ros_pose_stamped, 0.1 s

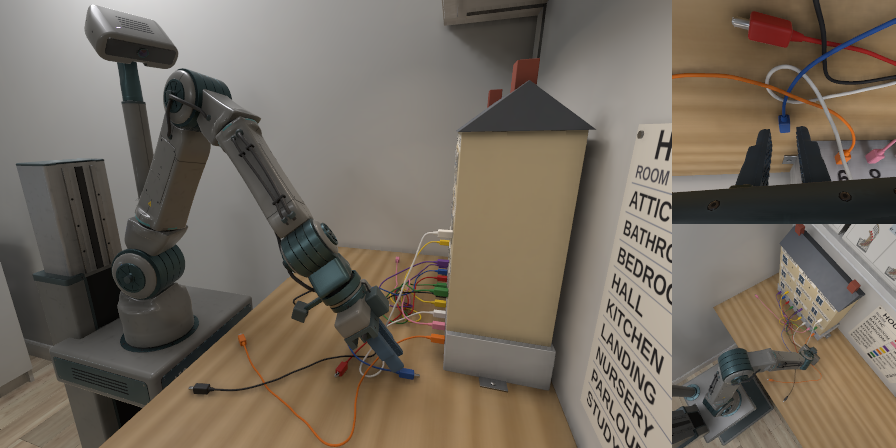R 615 -56 919, 58 11 -81, -18 98 1, 23. Base. Camera 680 -521 1268, -31 91 -26, 95 32 -2
pose: {position: {x: 0.6146, y: -0.0561, z: 0.9187}, orientation: {x: -0.083, y: 0.947, z: 0.032, w: 0.308}}
gripper: {position: 0.0227}
base: {forward: 0.0000, left: 0.0000, turn_left: 0.000}

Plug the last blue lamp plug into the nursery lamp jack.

pose: {position: {x: 0.6247, y: -0.0533, z: 0.9034}, orientation: {x: -0.069, y: 0.950, z: 0.027, w: 0.304}}
base: {forward: -0.0001, left: 0.0000, turn_left: 0.000}
